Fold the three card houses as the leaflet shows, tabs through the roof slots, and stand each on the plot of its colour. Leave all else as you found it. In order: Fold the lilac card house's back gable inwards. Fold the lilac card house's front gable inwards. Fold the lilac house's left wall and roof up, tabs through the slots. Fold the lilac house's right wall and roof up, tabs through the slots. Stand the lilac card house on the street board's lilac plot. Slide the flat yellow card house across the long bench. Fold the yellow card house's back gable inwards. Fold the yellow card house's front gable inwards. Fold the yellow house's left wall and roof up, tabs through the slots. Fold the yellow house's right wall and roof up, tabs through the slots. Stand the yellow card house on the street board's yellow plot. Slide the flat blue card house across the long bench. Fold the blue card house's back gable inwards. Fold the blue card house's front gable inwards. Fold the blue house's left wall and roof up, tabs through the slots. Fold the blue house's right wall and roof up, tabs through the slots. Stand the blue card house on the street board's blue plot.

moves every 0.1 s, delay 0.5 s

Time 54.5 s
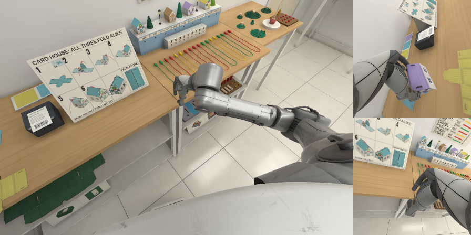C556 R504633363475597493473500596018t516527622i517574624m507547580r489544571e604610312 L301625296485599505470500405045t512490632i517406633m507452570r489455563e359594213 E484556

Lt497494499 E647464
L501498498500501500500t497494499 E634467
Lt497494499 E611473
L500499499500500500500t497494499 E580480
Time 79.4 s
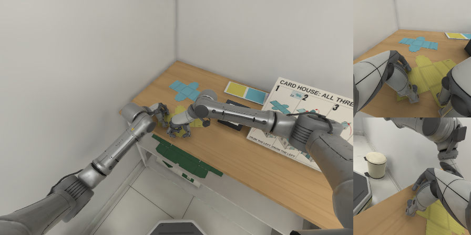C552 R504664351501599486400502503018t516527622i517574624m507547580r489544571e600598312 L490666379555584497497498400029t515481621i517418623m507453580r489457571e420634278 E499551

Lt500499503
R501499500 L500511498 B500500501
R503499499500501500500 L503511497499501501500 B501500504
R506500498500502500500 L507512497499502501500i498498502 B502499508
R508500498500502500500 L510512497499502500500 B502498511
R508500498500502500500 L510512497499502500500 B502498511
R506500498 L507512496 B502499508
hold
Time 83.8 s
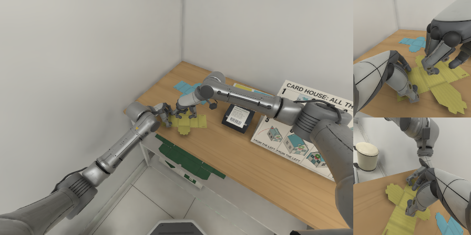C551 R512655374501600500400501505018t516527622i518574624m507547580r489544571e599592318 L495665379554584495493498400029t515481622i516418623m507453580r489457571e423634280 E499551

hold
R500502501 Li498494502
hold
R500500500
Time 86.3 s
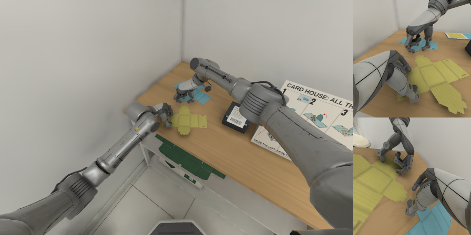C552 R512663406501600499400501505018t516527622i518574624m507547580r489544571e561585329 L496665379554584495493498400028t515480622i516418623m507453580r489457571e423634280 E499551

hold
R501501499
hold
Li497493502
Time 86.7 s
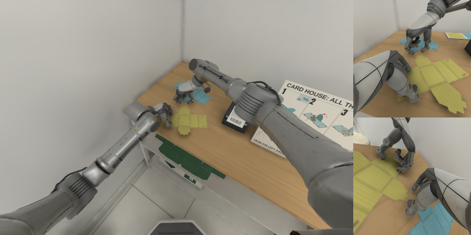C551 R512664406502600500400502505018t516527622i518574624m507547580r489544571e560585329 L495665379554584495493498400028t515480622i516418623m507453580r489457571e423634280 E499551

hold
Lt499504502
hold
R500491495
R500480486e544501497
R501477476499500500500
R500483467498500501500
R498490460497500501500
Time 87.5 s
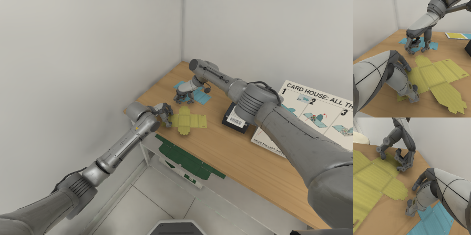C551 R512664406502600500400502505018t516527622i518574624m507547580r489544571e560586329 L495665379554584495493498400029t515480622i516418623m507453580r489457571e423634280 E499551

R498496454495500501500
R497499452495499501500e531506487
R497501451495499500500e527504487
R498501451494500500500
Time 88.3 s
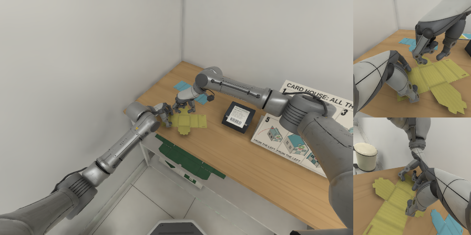C551 R511655376502600495400502504018t516527622i518574624m507547580r489544571e596589320 L495665379554584495493498400029t515481622i516418623m507453580r489457571e422634280 E499551

R498522482
R499523490 Li497492502
R500513496
Lt499504502
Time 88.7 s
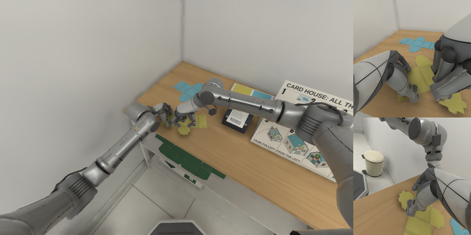C551 R510656356502599489400502504018t516527622i518574624m507547580r489544571e604593314 L495665379554584495493498400029t515481622i516418623m507453580r489457571e422634280 E499551

L499512498
hold
hold
R499500500
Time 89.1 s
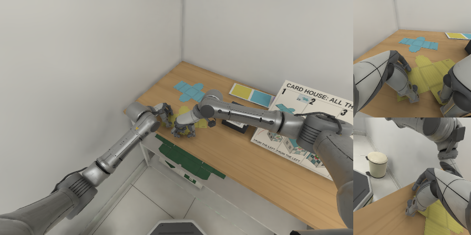C551 R510664350501599486400502504018t516527622i518574624m507547580r489544571e605597311 L495665379554584495493498400029t515481622i516418623m507453580r489457571e423634280 E499551

R499500501 Lt499505502
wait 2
R500505501
R501509503
R502507504
R504503504
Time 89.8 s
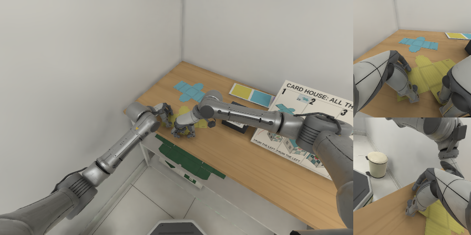C551 R510664351501599486400502504018t516527622i518574624m507547580r489544571e604597311 L495665379554584495493498400029t515481622i516418623m507453580r489457571e423634280 E499551

R504501503
R503501502
R502498502 Li497491502
R501495501
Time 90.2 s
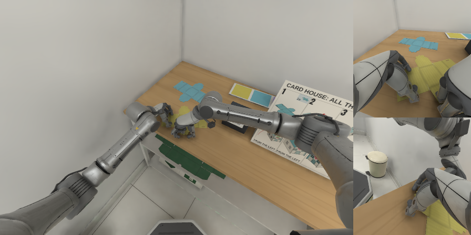C551 R510666352501599486400502504018t516527622i518574623m507547580r489544571e604598311 L495665379554584495493498400029t515481622i516418623m507453580r489457571e423634280 E499551

R500492501
R500489502
R501486504501500500500
R501483506503500500500
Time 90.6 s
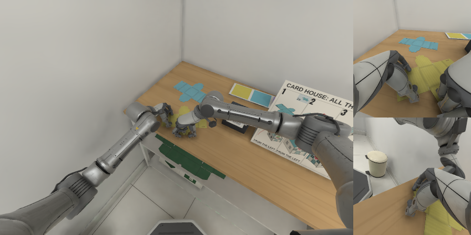C551 R511666353501599486400502504018t516527622i518574623m507547580r489544571e604598311 L495665379554584495493498400029t515481622i516418623m507453580r489457571e423634280 E499551

R501482509505500500500
R501483512505500500500
R500485516505500500500
R499487520505500499500e496489509
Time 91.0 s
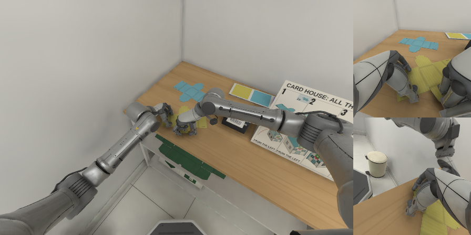C551 R512661354501599487400502504018t516527622i518574624m507547580r489544571e605595312 L495665379554584495493498400029t515481622i516418623m507453580r489457571e423634280 E499551

R499492522505500499500
R499496523504500500500
R499502524
R499509525 Lt499506502
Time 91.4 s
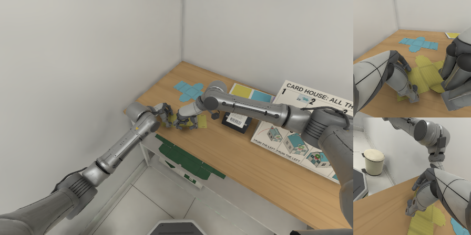C551 R512654359501600495400501504018t516527622i518575624m507547580r489544571e607592313 L495665379554584495493498400029t515481622i516418623m507453580r489457571e422634280 E499551

R499515523i499500500
R499519519
R499519514
R500517509
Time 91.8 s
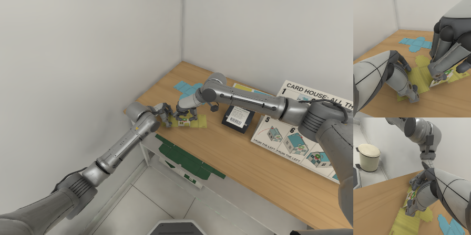C551 R512652369501600500400501504018t516527622i518574624m507547580r489544571e603589317 L495665379554584495493498400029t515481622i516418623m507453580r489457571e422634280 E499551

R500514506 Li497490502
R500512504
hold
R501502500
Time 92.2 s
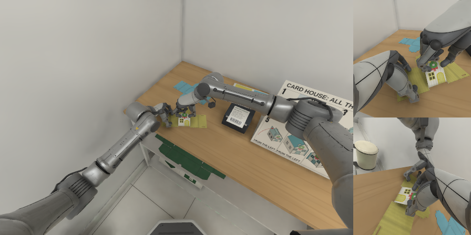C552 R512659378501600499400501504018t516527622i517574624m507547580r489544571e596592319 L495665379554584495493498400029t515481622i516418623m507453580r489457571e423634280 E499551

hold
hold
Ri500499500
hold
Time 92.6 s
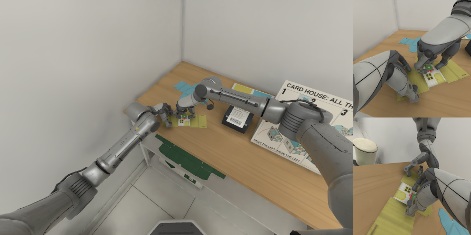C552 R512664380501600500400501504018t516527622i517574623m507547580r489544571e593594319 L495665379554584495493498400029t515481622i516418623m507453580r489457571e423634280 E499551

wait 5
R499499503
R499488514
R498478527
R498483538
R499494544 Lt499507502
R500503543
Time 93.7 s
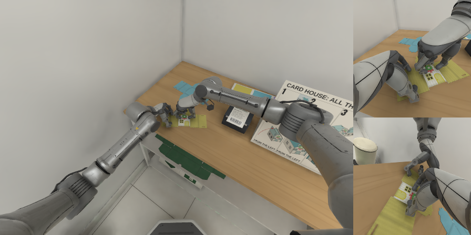C551 R512664380501600500400501504018t516527622i517574623m507547580r489544571e593593319 L495665379554584495493499400029t515481622i516418623m507453580r489457571e423634280 E499551

R500508537
R499512523
R499514509
R500510502
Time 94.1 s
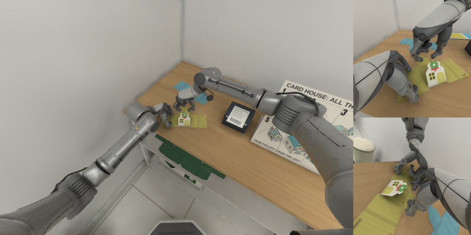C551 R512658393501600499400501504018t516527622i517574624m507547580r489544571e581588326 L495665379554584495493499400029t515481622i516418623m507453580r489457571e422634280 E499551

R500504500
hold
hold
hold
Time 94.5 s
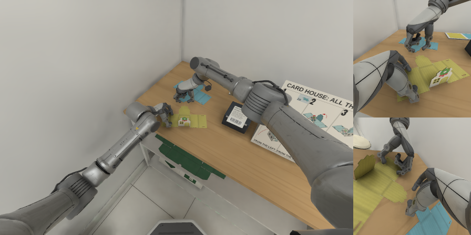C552 R512661405501600499400501504018t516527622i517574624m507547580r489544571e563584330 L496665379554584495493498400029t515481622i516418623m507453580r489457571e423634279 E499551

hold
R501499498
R501499497
Li498490502
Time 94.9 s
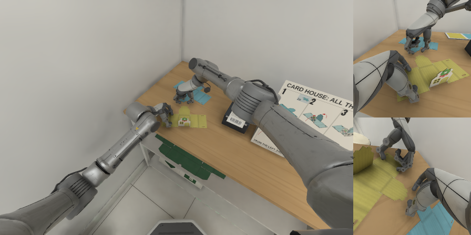C552 R512664406501600500400501504018t516527622i517574624m507547580r489544571e558584330 L495665379554584495493499400029t515481622i516418623m507453580r489457571e423634279 E499551

hold
hold
R502505497
R503509495 Lt499506503
R504507494
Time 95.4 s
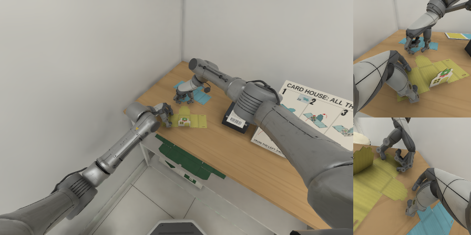C552 R512664406502600500400502504018t516527622i517574624m507547580r489544571e560585329 L495665379554584495493499400029t515481622i516418623m507453580r489457571e423634279 E499551

R505503494
R505502495i500501500 Li497490502
R503501496
R502499497
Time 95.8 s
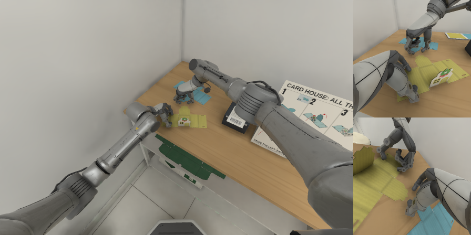C552 R512665405502600500400502504018t516527622i517574624m507547580r489544571e561586329 L496665379554584495493499400029t515481622i516418623m507453580r489457571e423634279 E499551

R501496497 Lt499507502
R502492498i500498500e508495501
R502489497e511494502 Li498491502
R501485495i501496500
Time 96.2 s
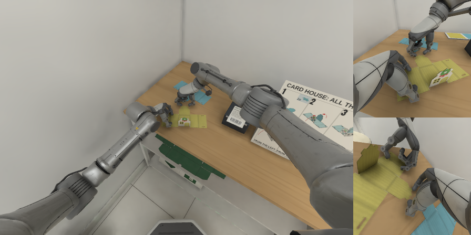C551 R514666404501600500400501504018t516527622i517575623m507547580r489544571e566588328 L495665379554584495493498400029t515480622i516417623m507453580r489457571e423634280 E499551

R501483493i501495499
R501482489
R501483485i501494498
R500486481 Li497492502
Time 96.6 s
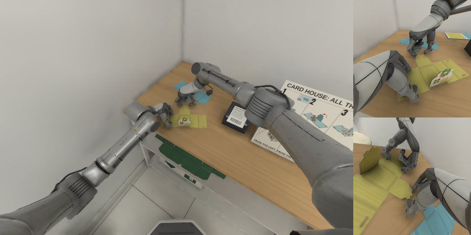C552 R514664403502600500400502504019t516527622i517577624m507547580r489544571e569587328 L496665379554584495493498400029t515481622i516417623m507453580r489457571e423634279 E499551

R500489479i501494498
R500494476i501494499
R499499474i501494499
R499506474i501494499e517503492
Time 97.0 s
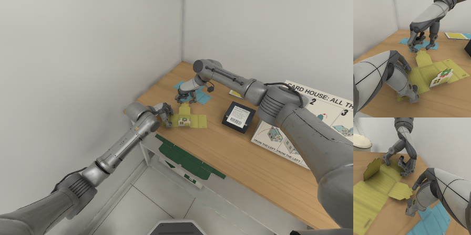C552 R514656399502600500400502504019t516527622i517577624m507547580r489544571e581585327 L496665379555584495493498400029t515481622i517417623m507453580r489457571e423634279 E499551

R499512475
R500520477 Li497493502
R501525482i500496501 L499513498
R500524487
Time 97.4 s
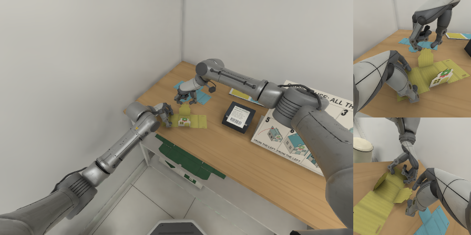C552 R513651392501600501400501505019t516527622i517576623m507547580r489544571e589585325 L496665379555584495493498400029t515481622i516417623m507453580r489457571e423634280 E499551

R498517490i500500501
R499512494i500501501 Lt499507502i497493502
R500508497i499502501
R500504499i499502501
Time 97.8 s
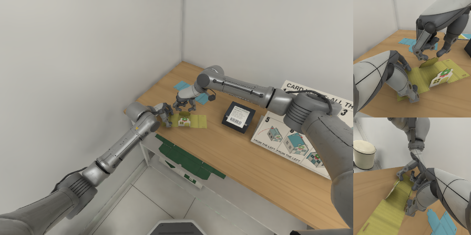C551 R512656380501600500400501504016t516527622i518571622m507547580r489544571e596589320 L496665379555584495493499400029t515481622i516417623m507453580r489457571e423634280 E499551

Ri499503500
hold
R500500501i500502500 Lt499506502
hold
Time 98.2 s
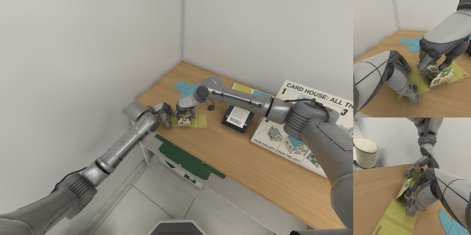C551 R512663377502600500400502504016t516527622i518571623m507547580r489544571e596593318 L495665379554584495493499400030t514481622i516418623m507453580r489457571e422634280 E499551

Lt499506503
hold
hold
hold
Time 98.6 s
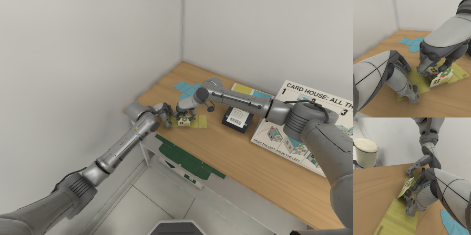C552 R512663377501600500400502504018t516527622i517574624m507547580r489544571e596593318 L495665379554584495493499400030t514481622i516418623m507453580r489457571e422634280 E499551

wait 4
R502498500 Lt499505502
R512487500 Li498494502
R523477500500501500500
R527476500500504500500
R527483500500508500500
R525490500500512500500
